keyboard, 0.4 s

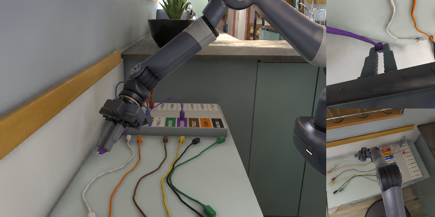R -147 321 747, -42 65 -64, 86 5 -51, 13. Base. Camera 383, 0 29 96, 100 0 0

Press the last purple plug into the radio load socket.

> d22 r81 w64 i14 q14 j16 x13
